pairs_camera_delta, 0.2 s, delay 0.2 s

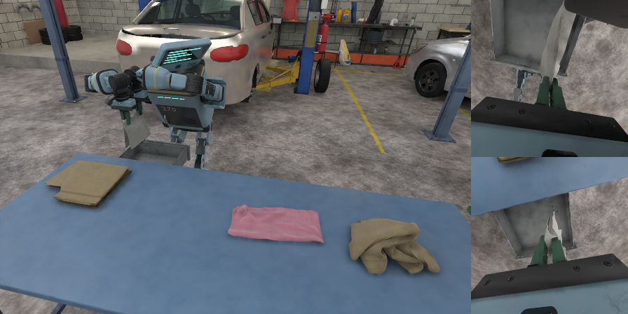R -547 -175 1436, -2 86 52, -98 -12 16, 10. L -519 -240 1544, -2 85 52, -98 -12 16, 4. Base. Camera 1588, 2 -86 -51

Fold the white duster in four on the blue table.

R: position x=-7 y=-17 z=-22 rotation rx=-0.1 ry=+0.0 rz=+0.0 grip=-4 | L: position x=-6 y=-16 z=-21 rotation rx=-0.1 ry=+0.1 rz=-0.2 grip=+2 | base forward=+0 left=+0 turn_left=+0.0
